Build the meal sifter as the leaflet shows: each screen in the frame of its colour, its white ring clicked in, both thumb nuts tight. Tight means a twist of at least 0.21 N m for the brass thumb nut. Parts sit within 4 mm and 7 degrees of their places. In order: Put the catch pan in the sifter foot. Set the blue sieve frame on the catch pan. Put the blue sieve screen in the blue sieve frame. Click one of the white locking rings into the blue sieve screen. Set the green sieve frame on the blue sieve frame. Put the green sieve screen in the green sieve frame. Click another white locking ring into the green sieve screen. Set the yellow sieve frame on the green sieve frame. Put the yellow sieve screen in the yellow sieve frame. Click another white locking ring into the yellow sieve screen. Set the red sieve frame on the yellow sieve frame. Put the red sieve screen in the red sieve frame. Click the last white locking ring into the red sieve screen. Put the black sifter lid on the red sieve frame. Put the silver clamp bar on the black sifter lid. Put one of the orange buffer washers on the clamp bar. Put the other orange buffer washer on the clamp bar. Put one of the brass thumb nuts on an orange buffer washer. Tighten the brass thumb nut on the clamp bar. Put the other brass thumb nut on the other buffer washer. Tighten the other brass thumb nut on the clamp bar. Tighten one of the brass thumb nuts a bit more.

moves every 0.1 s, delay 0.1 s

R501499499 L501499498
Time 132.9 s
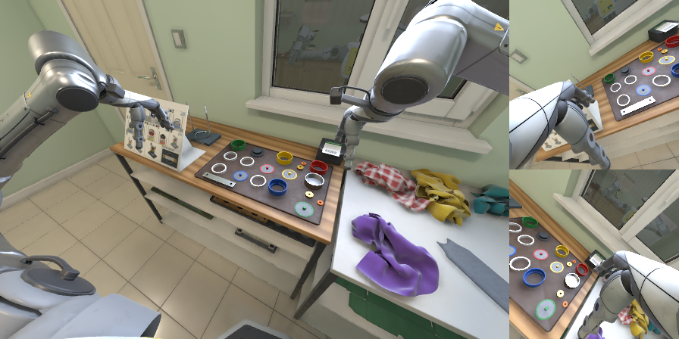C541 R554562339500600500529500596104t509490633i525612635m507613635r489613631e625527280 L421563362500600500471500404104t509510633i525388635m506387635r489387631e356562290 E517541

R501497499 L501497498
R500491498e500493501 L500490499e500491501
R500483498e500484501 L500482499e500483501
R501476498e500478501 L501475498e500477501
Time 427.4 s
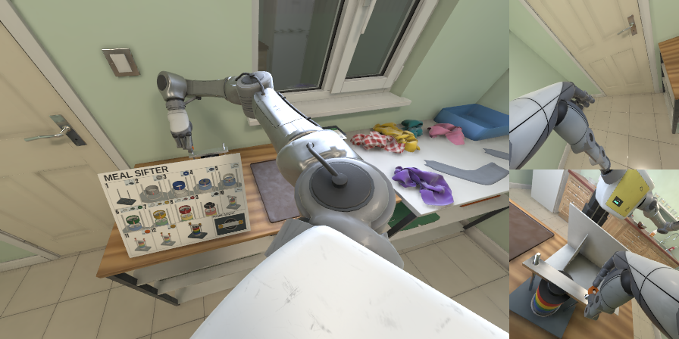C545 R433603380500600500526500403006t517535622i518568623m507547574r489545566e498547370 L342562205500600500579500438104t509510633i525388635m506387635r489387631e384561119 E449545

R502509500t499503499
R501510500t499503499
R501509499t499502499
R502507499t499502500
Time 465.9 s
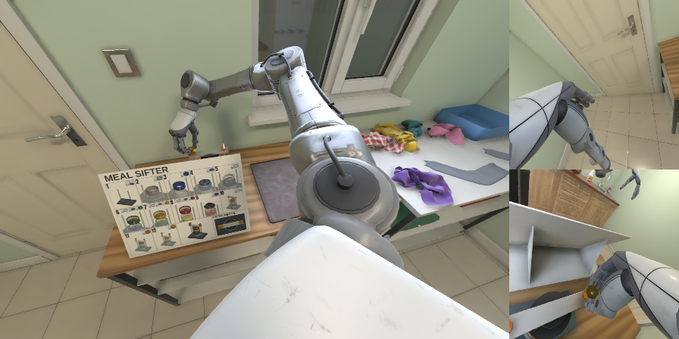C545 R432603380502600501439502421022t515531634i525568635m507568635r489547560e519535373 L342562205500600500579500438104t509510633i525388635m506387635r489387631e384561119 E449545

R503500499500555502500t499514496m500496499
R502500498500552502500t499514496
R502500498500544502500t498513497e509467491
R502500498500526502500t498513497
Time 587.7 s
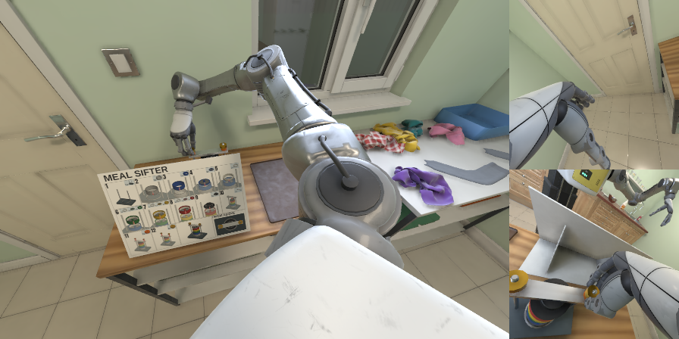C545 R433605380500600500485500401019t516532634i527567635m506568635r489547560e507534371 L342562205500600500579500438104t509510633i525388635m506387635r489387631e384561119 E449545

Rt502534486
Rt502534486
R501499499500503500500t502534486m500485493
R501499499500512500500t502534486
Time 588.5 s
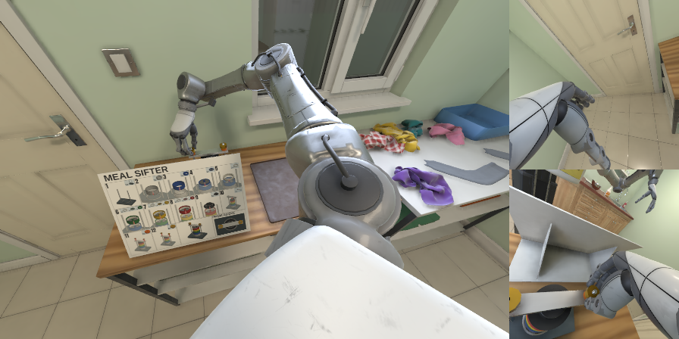C545 R433605380500600500465500406020t515532634i527566635m507568635r489547560e513533372 L342562205500600500579500438104t509510633i525388635m506387635r489387631e384561119 E449545

R500499499500501500500t502534486
Rt502534486
Rt502534486
R501499499500503500500t502535486
R501499499500512500500t502534486
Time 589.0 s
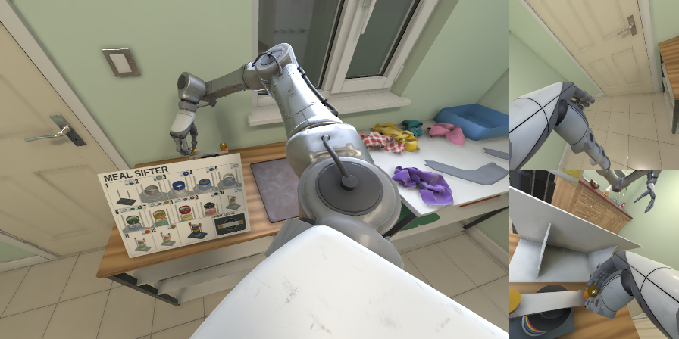C545 R433605380500600500464500407020t515532634i527566635m507568635r489547560e513533372 L342562205500600500579500438104t509510633i525388635m506387635r489387631e384561119 E449545

R501499499500521500500t502534486
R501498499500516501500t502535486
R501498499500507501500t502535486
Rt502535486
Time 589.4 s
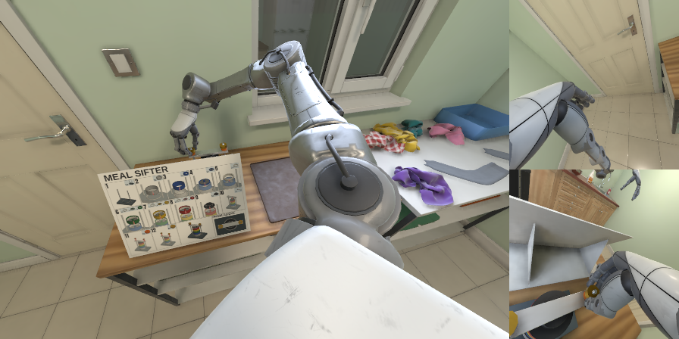C545 R432605380500600500447500415020t515532634i527566635m507568635r489547560e519532372 L342562205500600500579500438104t509510633i525388635m506387635r489387631e384561119 E449545

Rt502535486
Rt502535486
Rt502535486
R500499499500502500500t502535486
R500499499500512500500t502535486
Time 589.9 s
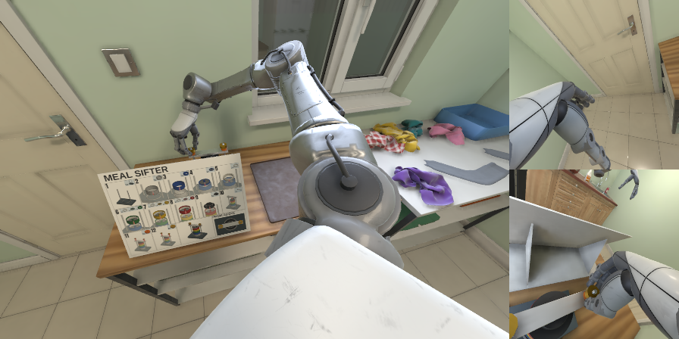C545 R433605380500600500446500416020t515532634i527566635m507568635r489547560e519532372 L342562205500600500579500438104t509510633i525388635m506387635r489387631e384561119 E449545

R501499499500521500500t502535486m499485494
R501498500500517500500t502535486
Rt502535486
Rt502535486m499485493
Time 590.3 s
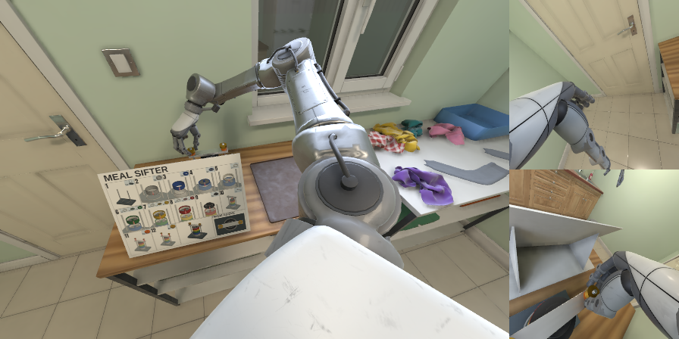C545 R432605380500600500430500428020t515532634i527566635m507568635r489547560e524530372 L342562205500600500579500438104t509510633i525388635m506387635r489387631e384561119 E449545

Rt502535486i496482493
Rt502535486
Rt502534486
R500499499501503500500t502534486
R500499499501513500500t502534486
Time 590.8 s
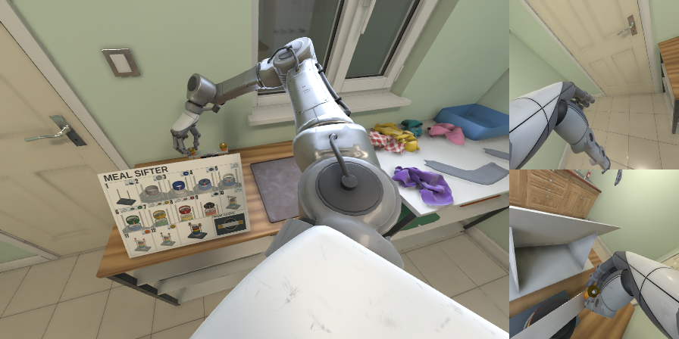C545 R432605380500600500429500429019t515532634i527566635m506568635r489547560e524530372 L342562205500600500579500438104t509510633i525388635m506387635r489387631e384561119 E449545

R500499499500521500500t502534486e513491498
R501498500500516501500t502534486
R500498500500507501500t502534486
Rt502534486
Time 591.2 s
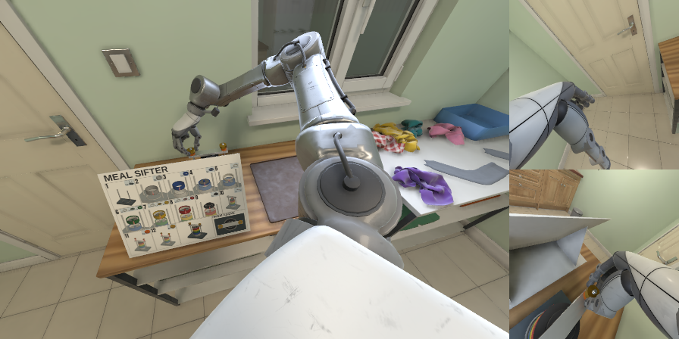C545 R432605380500600500416500445019t515532634i527566635m506568635r489547560e529527372 L342562205500600500579500438104t509510633i525388635m506387635r489387631e384561119 E449545

Rt502535486
Rt502534486
Rt502534486
R500499499500502500500t502534486
R500499500500512500500t502534486
R500499500500521500500t502535486
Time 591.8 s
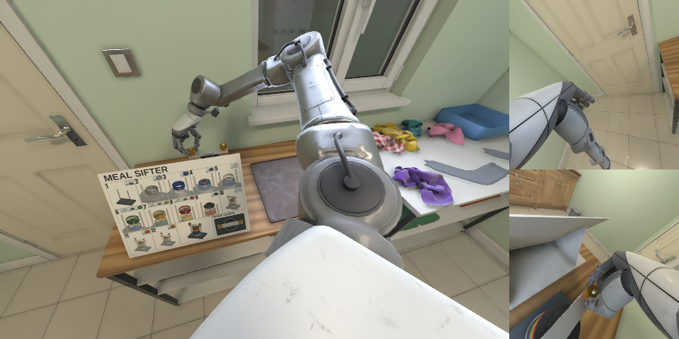C545 R432605380500600500415500448019t515532634i527566635m506568635r489547560e529527372 L342562206500600500579500438104t509510633i525388635m506387635r489387631e384561119 E449545

R500498499501517500500t502534486
Rt502535486i495482493
Rt502535486
Rt502535486
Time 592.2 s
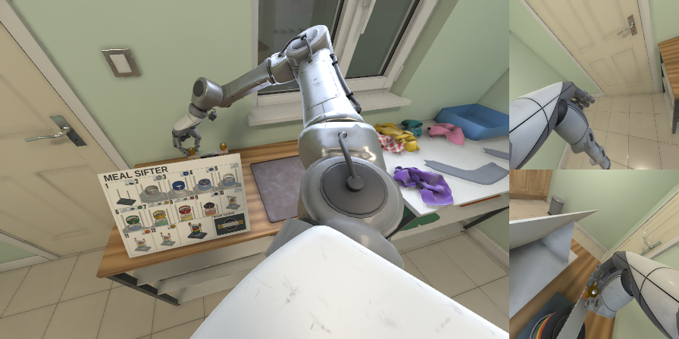C545 R432605380500600500407500464020t515531634i527566635m506568635r489547560e532524371 L342562206500600500579500438104t509510633i525388635m506387635r489387631e384561119 E449545

Rt502535485m500486494
Rt502535485
R501499500500503501500t502535485
R501499500500512500500t502535485
R501499500500521500500t502535485
R501498500500516500500t502535485
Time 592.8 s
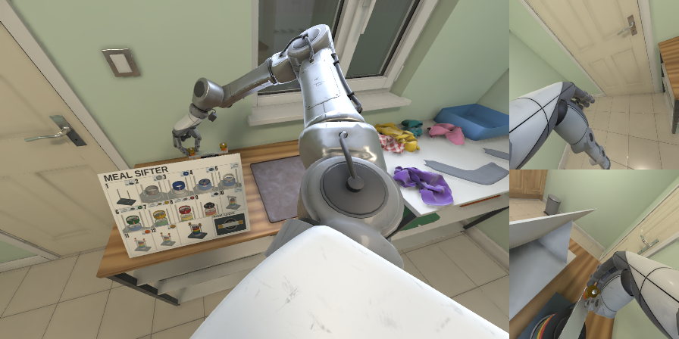C545 R432605380500600500404500470020t515531634i526567635m507568635r489547560e533523371 L342562205500600500579500438104t509510633i525388635m506387635r489387631e384561119 E449545

R501498500500507500500t502535485
Rt502535486
Rt502535486
Rt502535485
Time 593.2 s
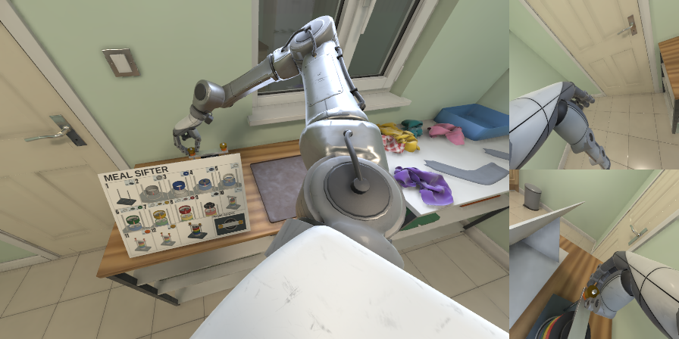C545 R432605380500600500401500484020t515531634i526567636m507568635r489547560e534521370 L342562205500600500579500438104t509510633i525388635m506387635r489387631e384561119 E449545

Rt502535485
R501499499500503500500t502535485
R501499500500512500500t502535485
R501499500500521500500t502535485
R501499499501517500500t502535485
Rt502535486
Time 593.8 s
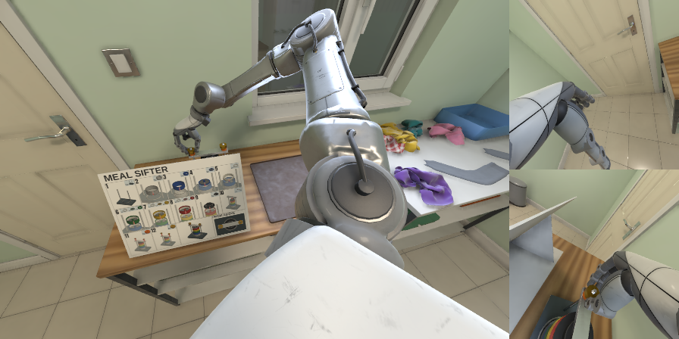C545 R432605380500600500400500499020t515531634i525567636m507568635r489547560e533516369 L342562205500600500579500438104t509510633i525388635m506387635r489387631e384561119 E449545

Rt502535485
Rt502535485
Rt502535485
Rt502535485
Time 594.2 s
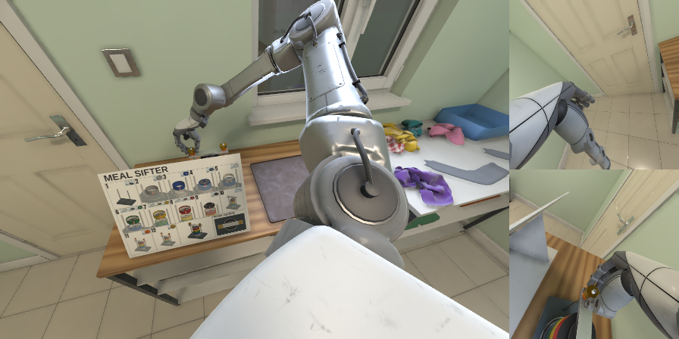C545 R432605380500600501400500504020t515531634i526567636m507568635r489547560e533514368 L342562205500600500579500438104t509510633i525388635m506387635r489387631e384561119 E449545

Rt501527491i498485495m499490496
Rt500509498i499495499m500496499
Rt500499500i500501500m500501500
hold
R501499499i499501500
Rt500500499i499501500m500501500
Rt500498500i500503500m500503500
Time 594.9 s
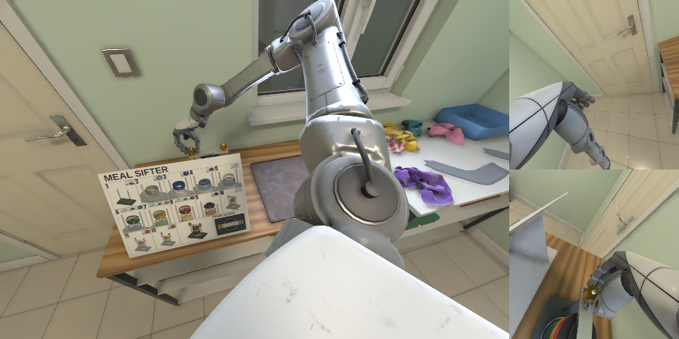C545 R432605380500600501400500505025t515528634i526569636m507570635r489547560e532514368 L342562205500600500579500438104t509510633i525388635m506387635r489387631e384561119 E449545

Rt499495499i500507499m500507499r500499503
Rt499493500i500509500m500509500r500497506
Rt499495500i500507500m500506500r500497507
Rt500498500r500498507
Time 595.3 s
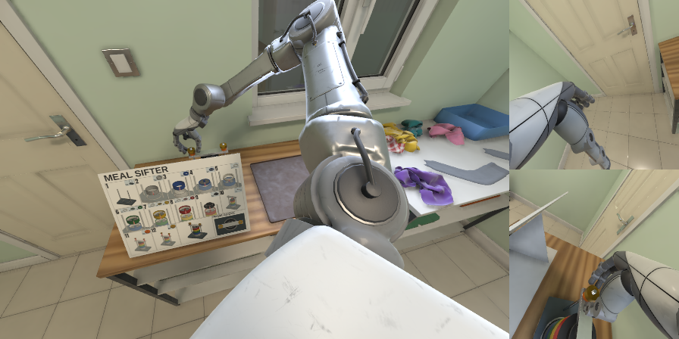C545 R432605380500600501400500505038t514523634i525577635m507577635r489545564e532514368 L342562205500600500579500438104t509510633i525388635m506387635r489387631e384561119 E449545

Rr500499505
Rt500501500
Rr500500502
hold
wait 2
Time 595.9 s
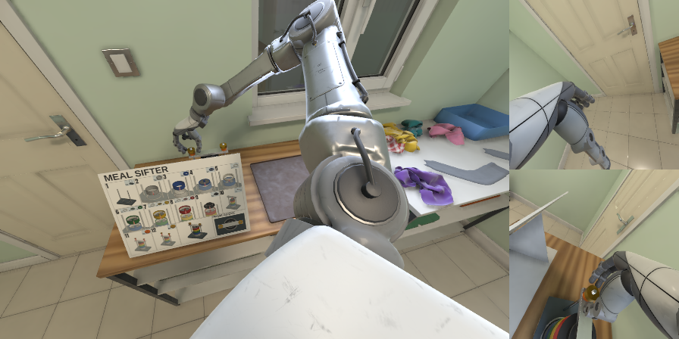C545 R432605380500600501400500505040t514523634i525579636m507578635r489543571e532514368 L342562205500600500579500438104t509510633i525388635m506387635r489387631e384561119 E449545

R501499499500497500500
R501500499500481500500
R501499500500463500500
R502500502499454500500e488535510
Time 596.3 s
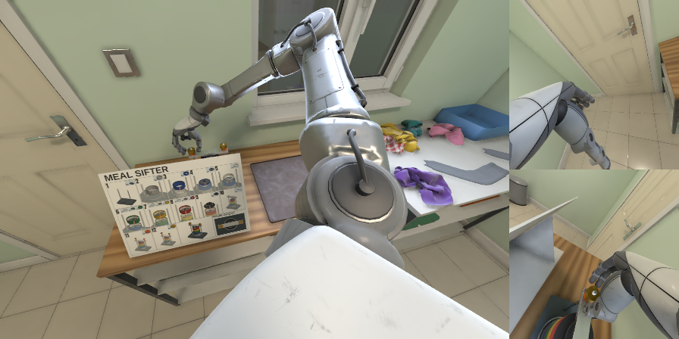C545 R432605380501600501401501487040t514523634i526579636m507578635r489543571e533517369 L342562206500600500579500438104t509510633i525388635m506387635r489387631e384561119 E449545

R501500501499452500500
R500499499499452501500
R500498499499452500500
R500499499500451500500
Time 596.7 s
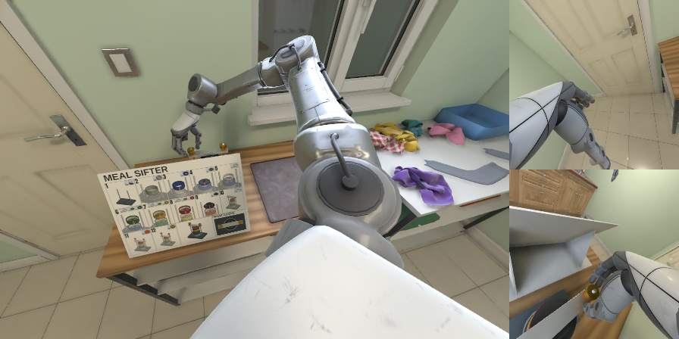C545 R432605380499600501433500426040t514523634i526579636m507578635r489543571e526529372 L342562205500600500579500438104t509510633i525388635m506387635r489387631e384561119 E449545

R500499499500452499500
R501499499500452499500
R501499499500452499500e447505489
R501499499501452499500
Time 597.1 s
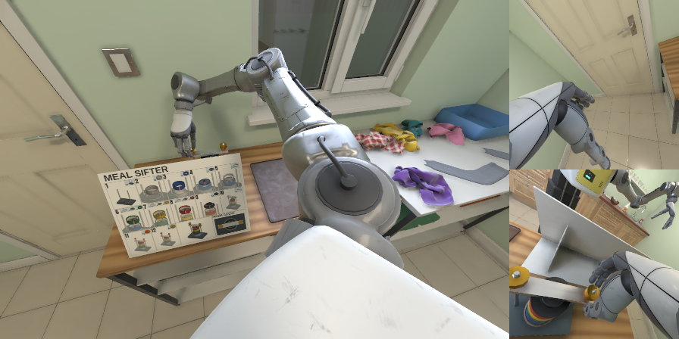C545 R433605380498600500497500400040t514523634i526579636m507578635r489543571e507535371 L342562205500600500579500438104t509510633i525388635m506387635r489387631e384561119 E449545

R500498499501455499500
R500498499501471498500
hold
hold
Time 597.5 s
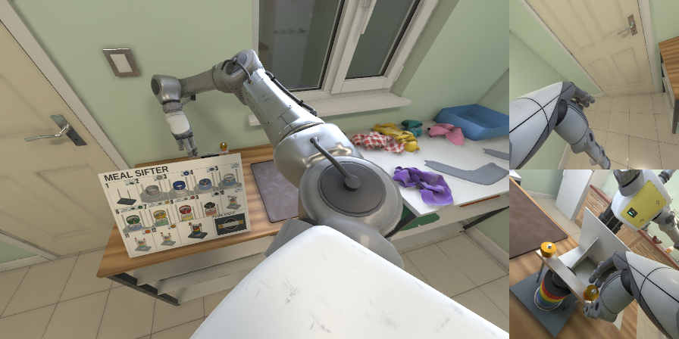C545 R433605380499600500547500411040t514523634i526579636m507578635r489543571e492535367 L342562205500600500579500438104t509510633i525388635m506387635r489387631e385561119 E449545

hold
R502499500500500500500
Rt500501500i500498500m500498500
Rt501504500i500494500m500495500
hold
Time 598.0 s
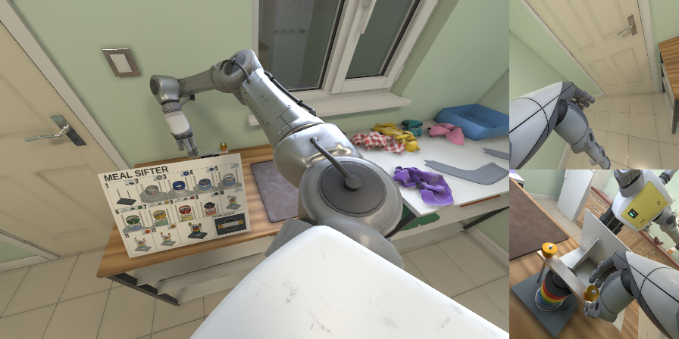C545 R433605380500600500547500412040t514523634i526579636m507578635r489543571e491535367 L342562205500600500579500438104t509510633i525388635m506387635r489387631e384561119 E449545

Rt501504500i500494500m500495500
Rt501503500i500494500m500495500
Rt501503500i500494500m500495500
Rt501503500i500494500m500495500
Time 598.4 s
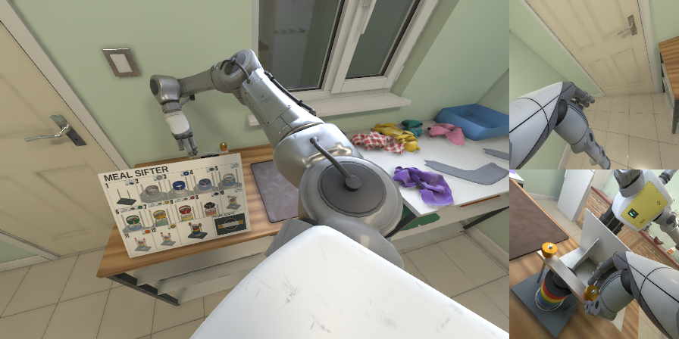C545 R433605380500600500547500412028t515527634i526571636m507572635r489543571e491535367 L342562205500600500579500438104t509510633i525388635m506387635r489387631e384561119 E449545

Rt501503501i500499500m499500500
Rt500501500i500498499m500499499
Rt501513496i499492497m499493497r500500498
Rt502525491i498485495m499486494r500500497
Rt503533486i497481493m499482492r500500497
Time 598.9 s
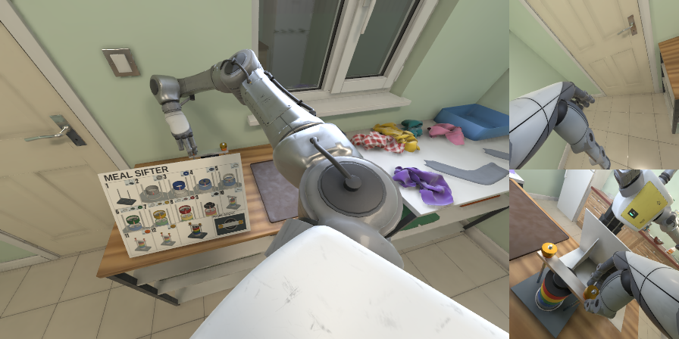C545 R433605380500600500547500412023t515530634i526568636m507570635r489543571e491535367 L342562205500600500579500438104t509510633i525388635m506387635r489387631e384561119 E449545

R501499500500502500500t503532487r500500497
R501499500500511500500t503532487i496482493r500500497
R501499500500520500500t503531488m500483493r500500497
R502499500500516501500t503531487r500500497
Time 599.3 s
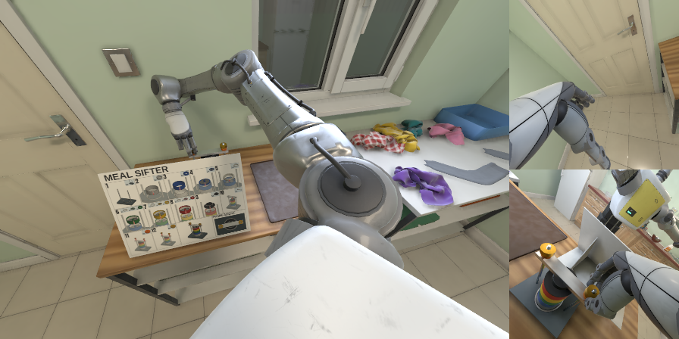C545 R433605380500600500541500409020t516532633i527567635m506569635r489544567e492536367 L342562205500600500579500438104t509510633i525388635m506387635r489387631e385561119 E449545

R501499500500507501500t503531487r500501497
Rt503532487m498482492r500501497
Rt503531488r500501497
Rt503531488r500501498
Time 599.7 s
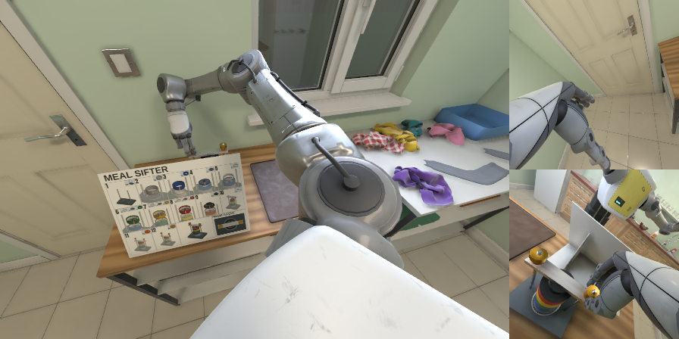C545 R433605380500600500528500404020t516532633i526566635m507569635r489544563e495536368 L342562205500600500579500438104t509510633i525388635m506387635r489387631e384561119 E449545

Rt503531487r500501498
R501499499500503500500t502531487r500501499
R501499499500512500500t502531487r500501499
R500499499500521500500t502531487
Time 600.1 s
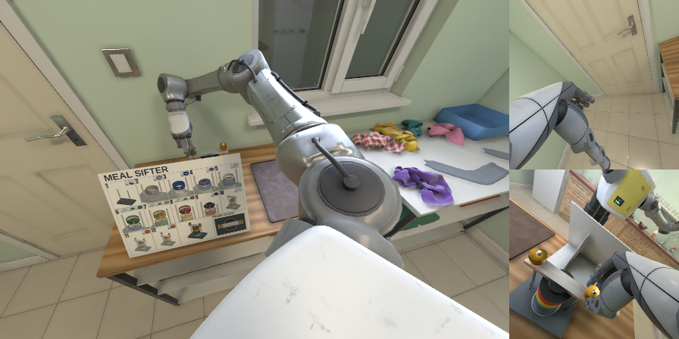C545 R433605380500600500525500403019t516532633i526566635m505568635r489546560e496536368 L342562205500600500579500438104t509510633i525388635m506387635r489387631e384561119 E449545

R500499499500517501500t502531487
Rt502532487
Rt502532487i497484494
Rt502532487
